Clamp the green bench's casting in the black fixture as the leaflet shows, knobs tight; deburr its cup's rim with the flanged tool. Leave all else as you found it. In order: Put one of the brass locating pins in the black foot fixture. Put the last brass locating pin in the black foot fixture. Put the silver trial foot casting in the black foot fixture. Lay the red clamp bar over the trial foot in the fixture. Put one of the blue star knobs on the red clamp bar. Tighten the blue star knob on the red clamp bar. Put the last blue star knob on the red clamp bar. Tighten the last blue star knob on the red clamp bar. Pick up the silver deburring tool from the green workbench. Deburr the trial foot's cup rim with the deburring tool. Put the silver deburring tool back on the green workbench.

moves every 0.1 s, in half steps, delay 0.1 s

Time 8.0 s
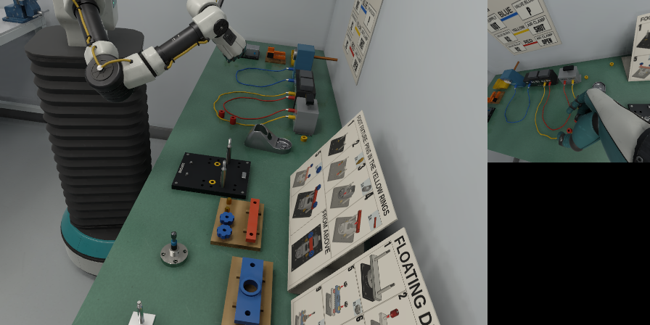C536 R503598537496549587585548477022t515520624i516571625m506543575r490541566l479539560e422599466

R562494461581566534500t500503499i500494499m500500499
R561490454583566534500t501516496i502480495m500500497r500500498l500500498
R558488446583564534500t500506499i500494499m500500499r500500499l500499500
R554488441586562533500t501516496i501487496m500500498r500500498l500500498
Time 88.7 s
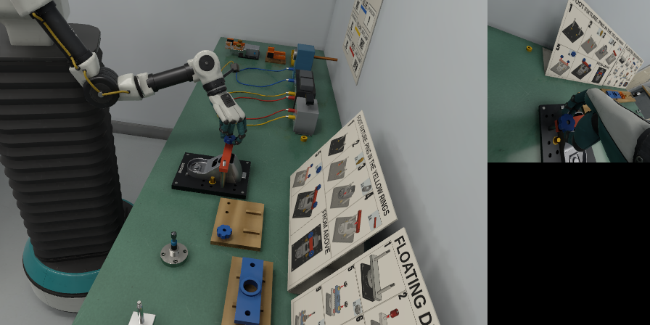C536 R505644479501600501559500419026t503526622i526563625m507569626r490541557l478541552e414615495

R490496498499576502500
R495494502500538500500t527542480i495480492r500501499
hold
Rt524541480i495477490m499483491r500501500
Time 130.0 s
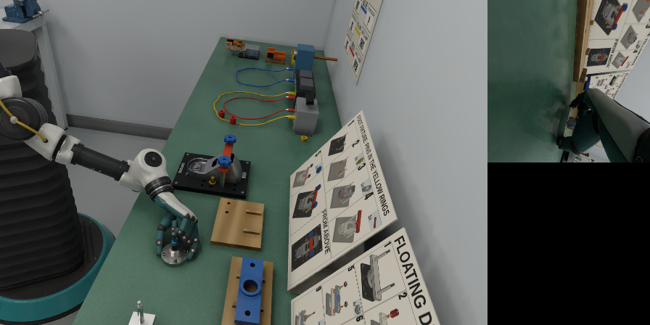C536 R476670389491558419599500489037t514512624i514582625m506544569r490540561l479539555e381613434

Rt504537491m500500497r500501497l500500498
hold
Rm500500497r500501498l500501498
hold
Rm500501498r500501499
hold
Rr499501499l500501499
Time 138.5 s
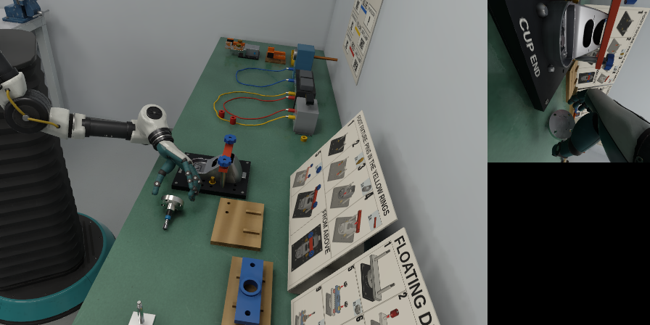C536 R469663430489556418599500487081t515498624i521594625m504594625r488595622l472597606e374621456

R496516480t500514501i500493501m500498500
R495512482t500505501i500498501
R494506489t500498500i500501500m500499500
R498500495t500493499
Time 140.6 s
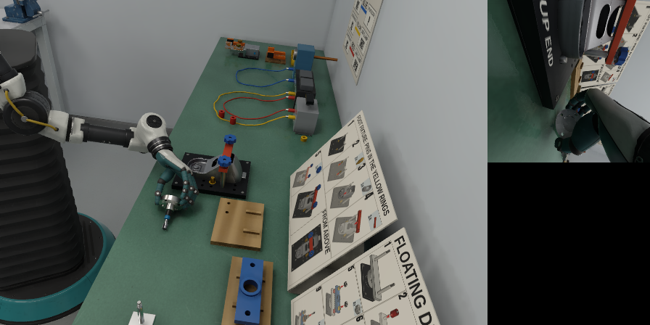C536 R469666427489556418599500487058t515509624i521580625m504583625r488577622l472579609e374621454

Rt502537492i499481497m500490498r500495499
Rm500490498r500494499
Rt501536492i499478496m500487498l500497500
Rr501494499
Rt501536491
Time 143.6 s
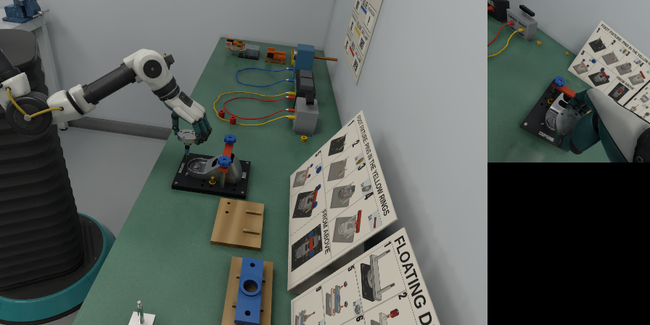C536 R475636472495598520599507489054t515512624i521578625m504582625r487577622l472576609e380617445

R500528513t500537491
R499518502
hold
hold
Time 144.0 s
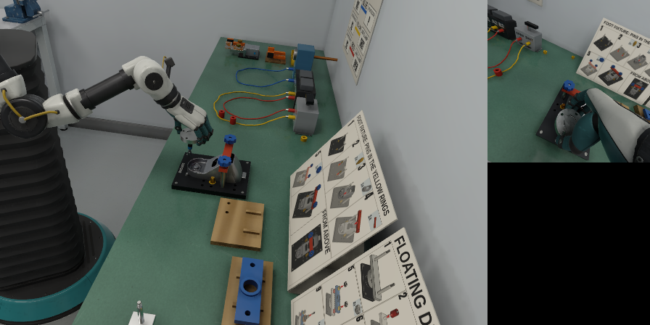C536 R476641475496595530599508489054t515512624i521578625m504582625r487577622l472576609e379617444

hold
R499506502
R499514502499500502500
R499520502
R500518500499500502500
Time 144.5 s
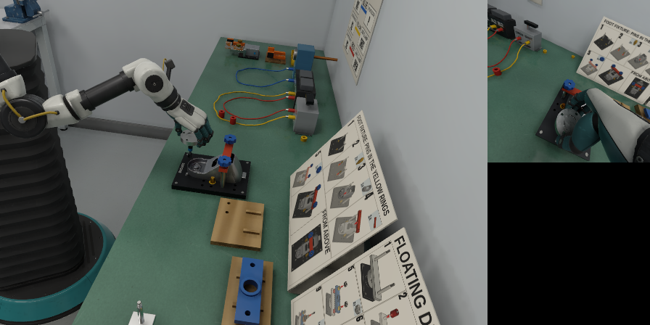C536 R476643475495595529599508489054t514512624i521578625m504582625r487577622l472576609e378618445

R503510499499504502500
R504502497499508502500
R505496498500512500500
R505494498498512499500
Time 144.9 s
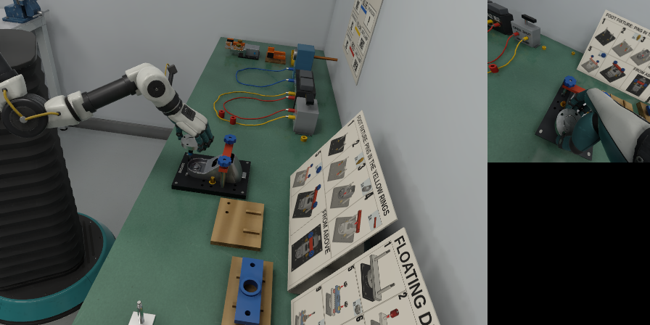C536 R477646474495595529598510485054t515512624i521578625m504582626r487577622l472576609e379618446

R507494499499512497500
R507494499499512497500
R506496501499512497500
R504496500498512499500
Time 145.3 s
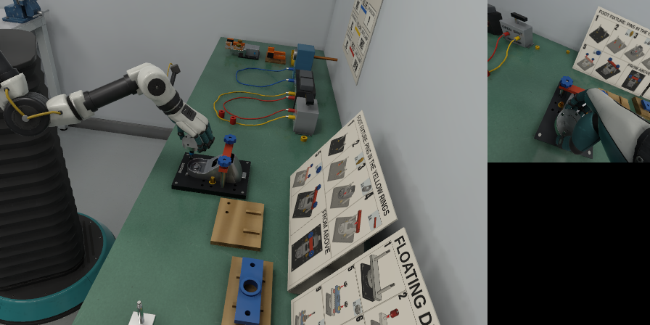C536 R478646474497595530597510478054t515511624i521578625m504582626r487577622l472576609e379618448

R504496502498512499500
R504494500499514497500
R505494503499514497500
R504494502499512497500
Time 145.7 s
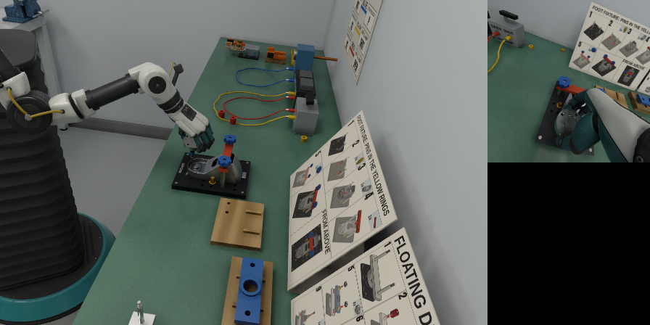C536 R479645474499595530595510470054t515511624i521578625m504582626r487577622l472576609e379618451

R502496501498512499500
R502496501498512499500
R502496501498512499500
R502496501499512497500
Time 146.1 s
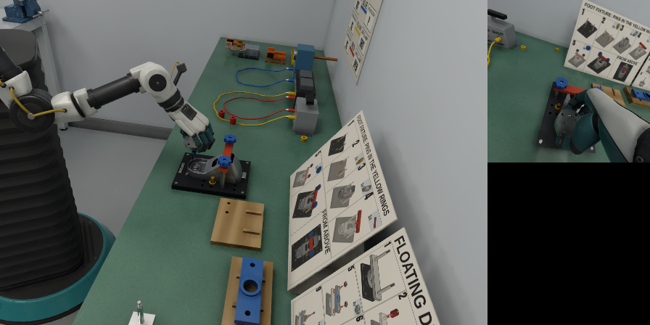C536 R479646475502595530592510462054t515511624i521578625m504582626r487577622l472576609e379618453

R502496501497512496500
R504496502499514497500
R504494502498514499500
R504496502498512499500
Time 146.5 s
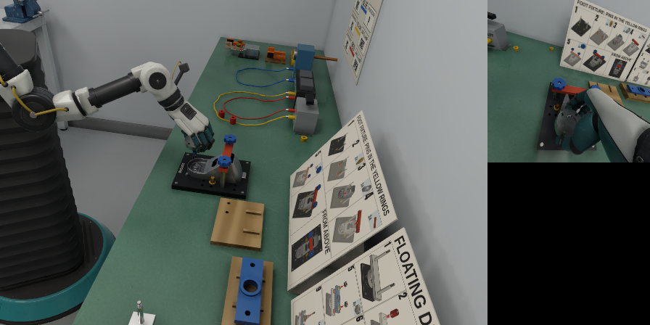C536 R480646475505595530589510455054t515511624i521578625m504582626r487577622l472576609e379618456

R502496501498512499500
R503494499496512498500
R502494501498512499500
R502494501498512499500t502538491i499480496
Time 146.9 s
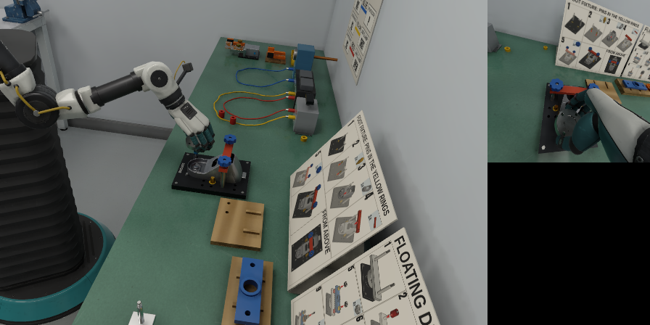C536 R481646475507596529585510448054t515511624i521578625m504582626r487577622l472576609e380618459

R502496501499512497500
R500496500498512499500
R500496500498508499500
hold
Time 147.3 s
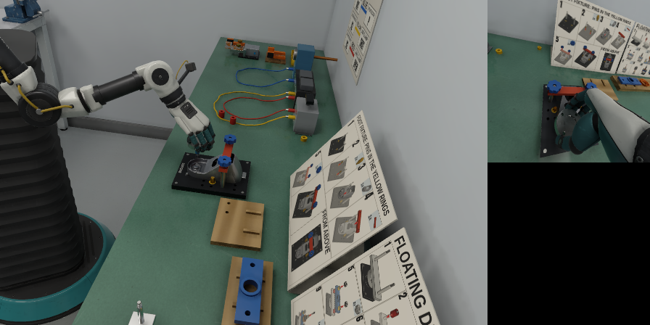C536 R482645475509595528580510441054t515511624i521578625m504582626r487576622l472576609e380618461

hold
hold
R500496500491504505500
R502496501487508509500
R503494504488512507500
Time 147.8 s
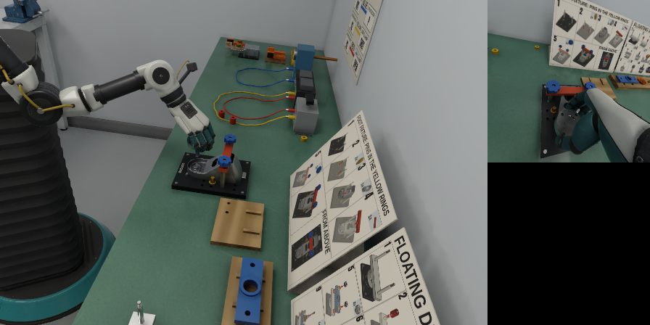C536 R482646475507597525578510438054t516511624i521578625m504581626r487576622l472576609e382617463

R504496502492514503500
R503496499496516500500
R501496498498516499500
R501496498498516499500
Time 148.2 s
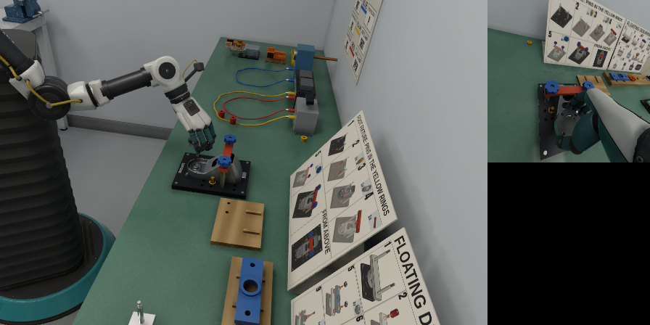C536 R483646476507597522572510431054t516511624i521578626m504581626r487576622l472576609e384616467

R503496499498516499500
R504496497497516501500
R504496497498516499500t499538491
R502494496496516498500
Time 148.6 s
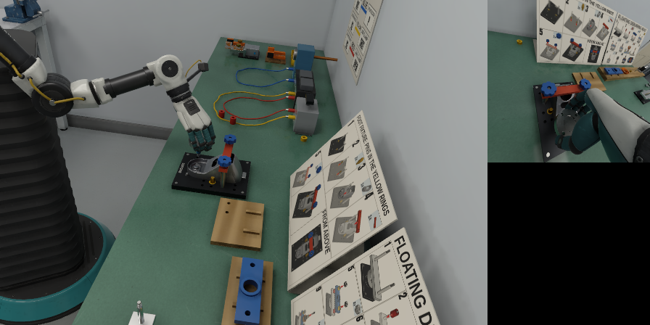C536 R483646476508597521564511424054t516511624i521578626m504581626r487576621l472576609e386614469

R502494496496516498500
R502494496496516498500
R504494497496514498500
R504494497496512498500
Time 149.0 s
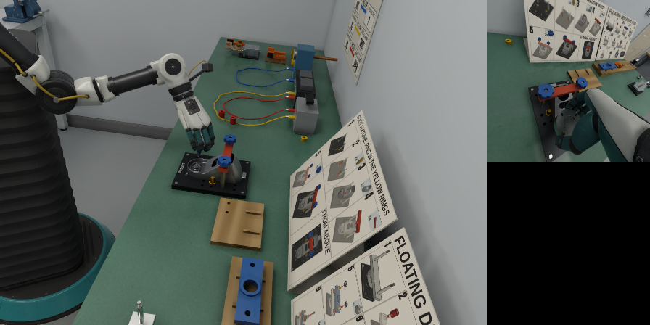C536 R484646476510597520556511418054t516511624i521578626m504581626r487576621l472576609e387613471

R504494497496512498500
R501496498498512499500
R499496497498512499500
R500496496498512499500
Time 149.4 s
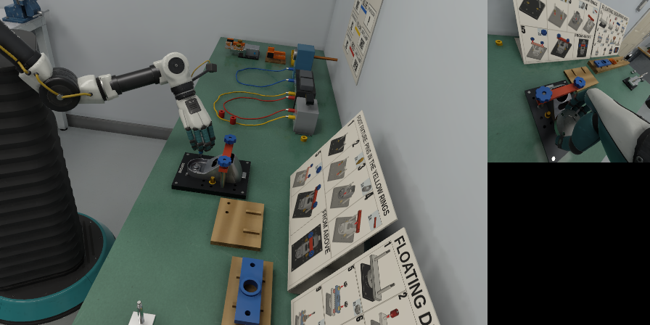C536 R485646475512597519549511414054t516511624i521578626m504581626r487576621l472576609e389612472

R502496496498512499500
R502496496496514498500
R502496496496512498500
R502496496498512499500
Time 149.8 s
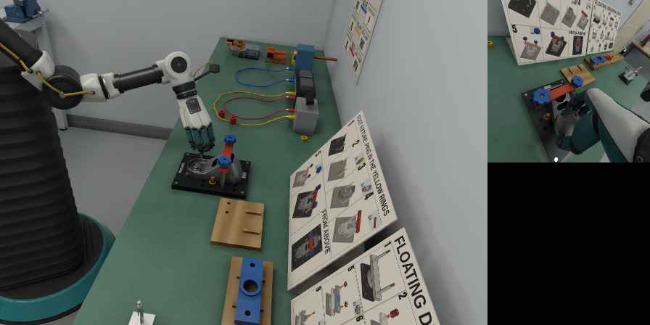C536 R485646475514597518541510409054t516511624i521578626m504581626r487576621l472576609e390611474

R502496496498512499500
R502494496496514500500
R502494496496514500500
R502494496496512498500
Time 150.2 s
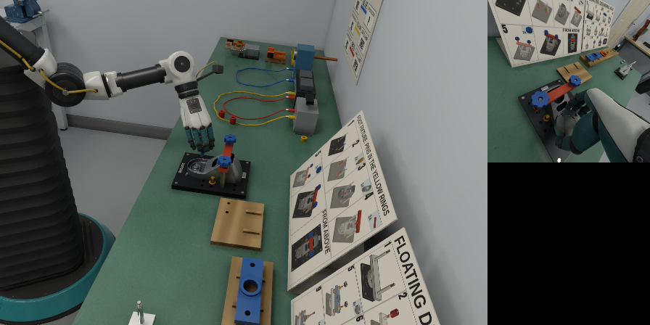C536 R486646475515598516533511406054t516511624i521578626m504581626r487576621l472576609e392609475

R502496496498510499500
R499496497498508499500
R497496496t498538490m500489497r502495499
hold
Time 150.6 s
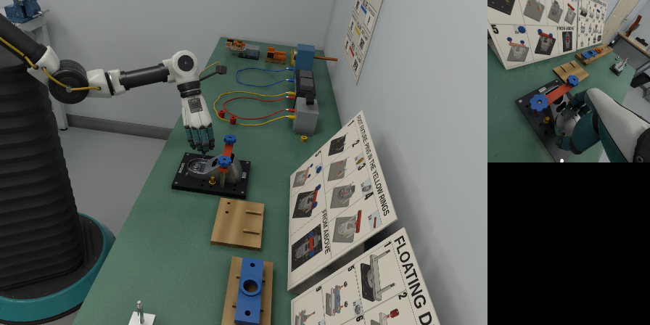C536 R487646475516597516528511405054t515511624i521578626m504581626r487576621l472576609e393608476

hold
R498494508
R497492516497502501500
R491492515498514504500
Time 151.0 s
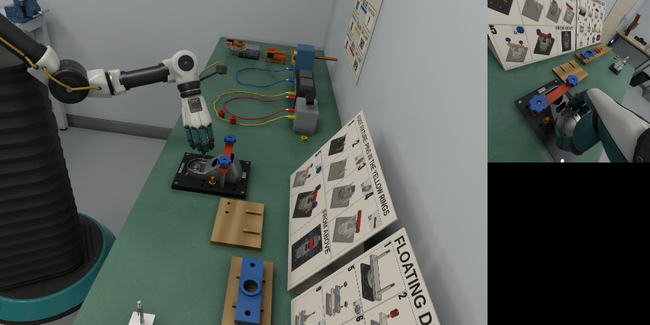C536 R487645475516597515528510404054t513511624i522577626m504581626r488577621l472576609e394607477

R481494509498528508500t503538491i499482496
R477496502499538511500
R474496499499540513500
R474496494497540512500
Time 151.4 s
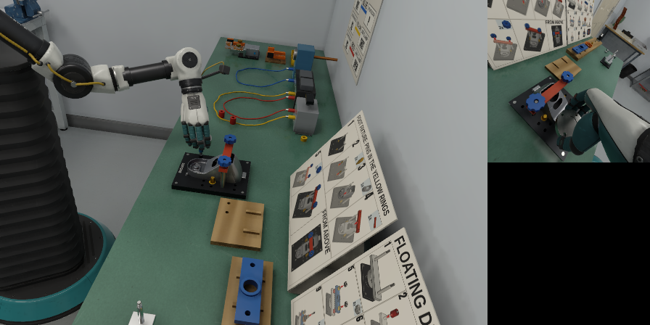C536 R483645476513599511505511401054t513511624i522577626m504582626r488577621l472576609e397604480

R476496491498536510500
R485496491497522507500
R494496489498504504500t504538491i498481496r501495499
R498496490499490502500
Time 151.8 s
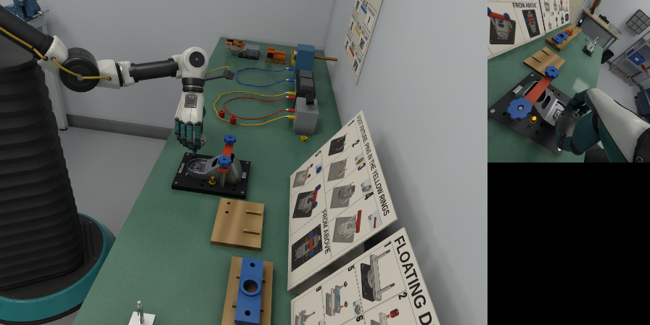C536 R481645475510599508489509401054t513511624i522577626m504582626r488577621l472576609e399601481

R497496492500486500500
R498496495500486500500
R498496495500488500500
R497496496500488500500
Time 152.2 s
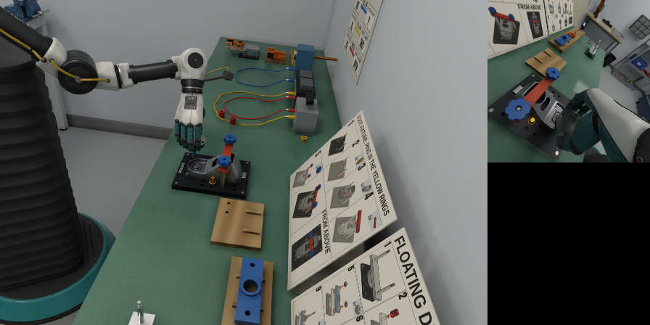C536 R481646473509599509497509400054t514511624i521577626m504581625r488577621l472576609e398603479

R495496496500488500500
R495494497500488500500
R495494497499488497500
R496494498499486497500
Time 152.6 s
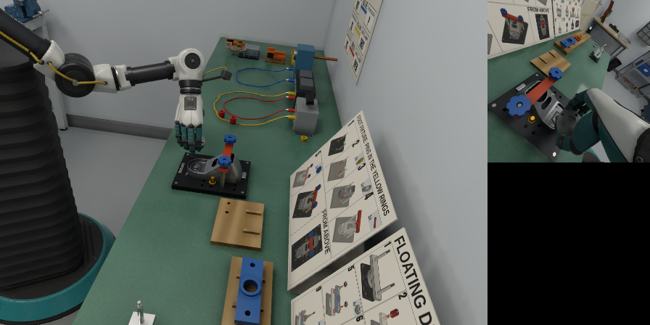C536 R480646473508599510506510401054t515511624i521577626m504581625r488576621l472576609e396605478

R496496498498486499500
R496496498500488500500
R496496498500488500500
R495496497498488499500
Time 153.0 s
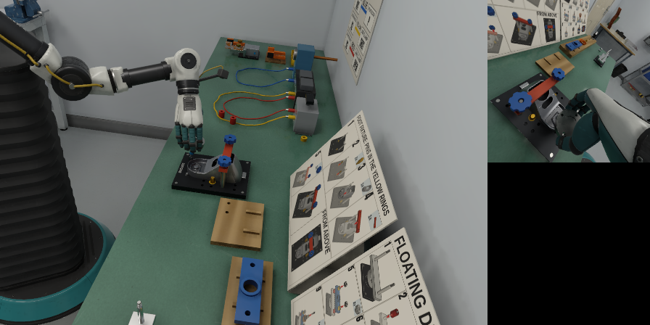C536 R480646472507599511513510401054t515511624i521577626m504581625r488576621l472576609e394607477

R496494498498488499500
R496496498498488499500
R496496498500486500500
R495496497498486499500
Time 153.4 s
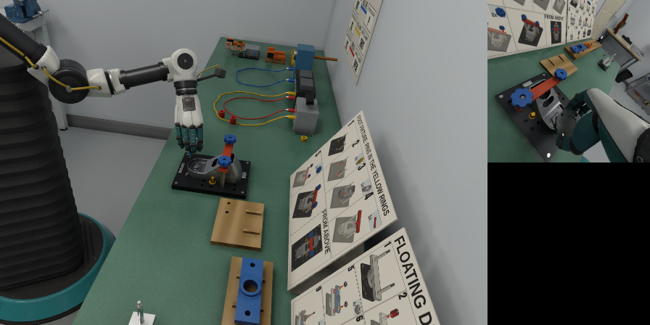C536 R479646472506599511521509403054t515511624i521577626m504581625r488576621l472576609e392609476

R495494497498488499500
R496494498499488497500t504539491r500496500
R496496498501488498500
R496496498498486499500
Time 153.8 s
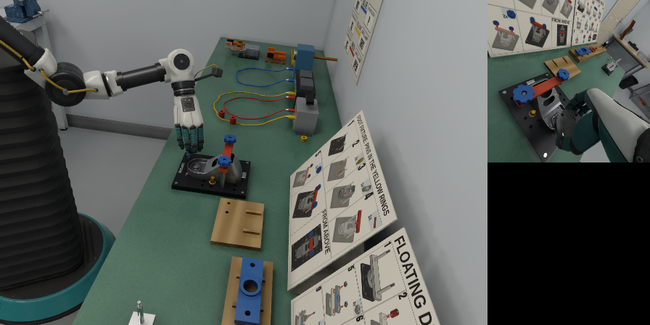C536 R479646472505599512530510405054t515511624i520577626m504581625r488576621l472576609e390610474

R496496498498488499500
R496496498498488499500
R496496498500488500500t501538491r501496500
R496496498500486500500
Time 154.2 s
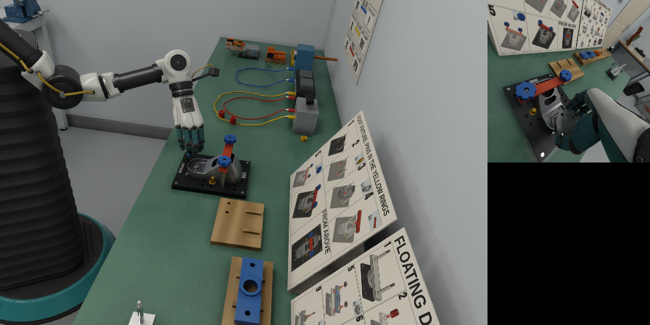C536 R478646471504599512538509408054t516511624i520578626m503581625r487576621l472576609e389612473

R496494498501486498500
R496494498499488497500
R496496498498488499500
R496496498498488499500t500538491i500481496r501495500
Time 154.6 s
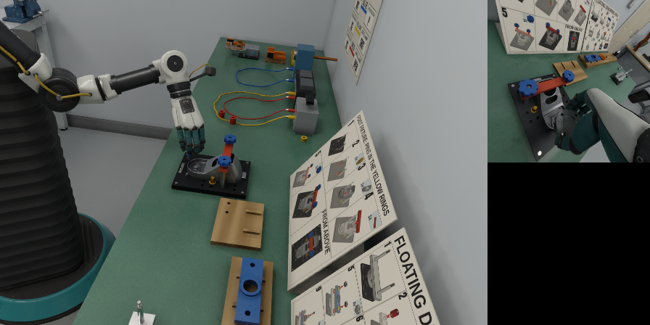C536 R478646471503599512546510412054t516511624i520578626m503581625r487576622l472576609e387613472

R496496498498486499500
R497496496499488497500
R497496496499488497500
R497496496500488500500
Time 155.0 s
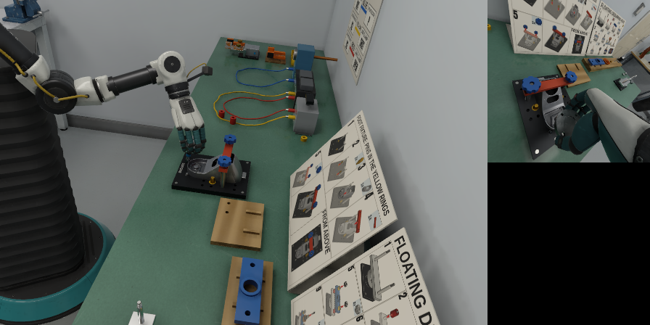C536 R478646471502599513553510416054t516511624i521577626m504581625r488576622l472576609e386614470

R497494496498486499500
R497496496498486499500
R496496498499488497500t499538491r501494499
R498496499501488498500
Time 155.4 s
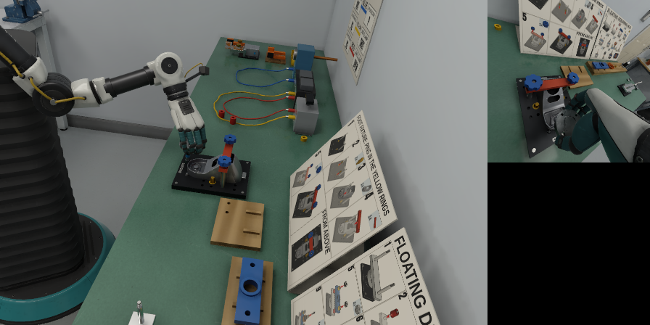C536 R477646470501599513560510420054t516511624i521578626m504581625r488576622l472576609e385615468

R498494499499488497500
R499494497498488499500
R497494496498486499500
R499496497500486500500
